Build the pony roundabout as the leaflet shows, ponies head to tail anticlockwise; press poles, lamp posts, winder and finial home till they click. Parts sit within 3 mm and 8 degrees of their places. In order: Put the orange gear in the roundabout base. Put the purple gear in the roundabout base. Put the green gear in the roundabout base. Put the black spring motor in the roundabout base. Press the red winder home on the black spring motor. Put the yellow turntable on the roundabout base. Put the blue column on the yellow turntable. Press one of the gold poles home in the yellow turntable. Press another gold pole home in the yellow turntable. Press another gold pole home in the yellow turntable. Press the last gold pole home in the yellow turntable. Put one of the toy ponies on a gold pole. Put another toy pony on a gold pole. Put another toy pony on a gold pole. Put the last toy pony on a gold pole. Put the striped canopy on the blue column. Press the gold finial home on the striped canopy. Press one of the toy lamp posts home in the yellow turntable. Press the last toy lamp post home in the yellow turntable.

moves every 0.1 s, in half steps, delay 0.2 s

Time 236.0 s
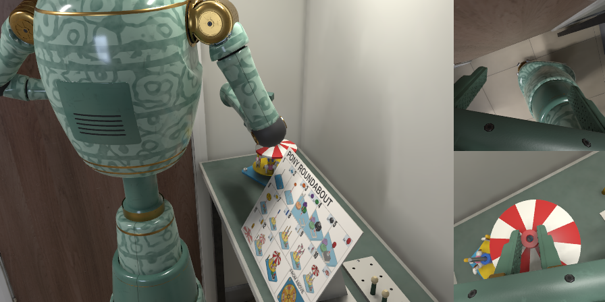C528 R530670593564577499498500400022e517631525 L387677603506598521595500470110e313610581

R483494589501512497500e467496598
R483510563502510499500
R490522534
R496522512
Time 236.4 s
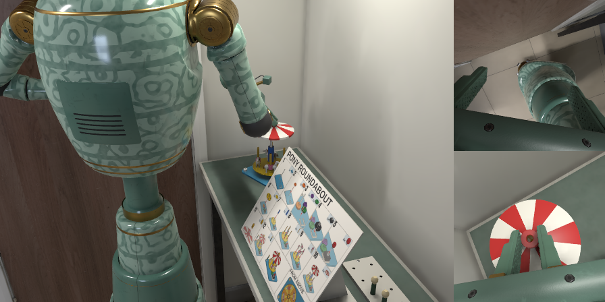C528 R529665613564576495493500400022e509633545 L387677603506598521595500470110e313610581

R498514501500500500500
hold
hold
hold
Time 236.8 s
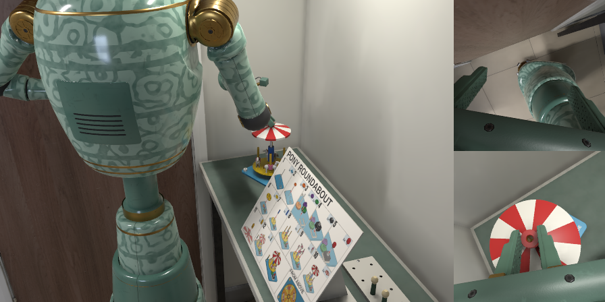C528 R527669618564577495491501400022e509631551 L387677603506598521595500470110e313610581

hold
R502500499
R502502499
R502504499
R501506497500502500500
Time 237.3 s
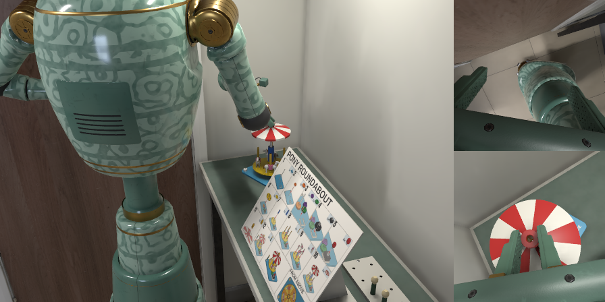C528 R527669618564577494491500400022e509631551 L387677603506598521595500470110e313610581

R499508498
R500508500
R500508500
R500508500
